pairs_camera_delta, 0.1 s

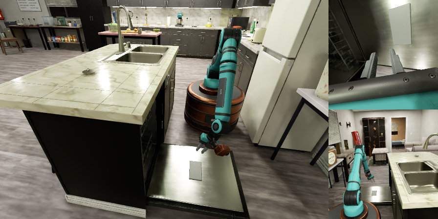R 235 266 1039, -41 73 54, 89 44 8, 29. Camera 1131, 2 -85 -52

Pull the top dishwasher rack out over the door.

position x=-61 y=-44 z=-8 rotation rx=+1.0 ry=-3.4 rz=+5.6 grip=+1
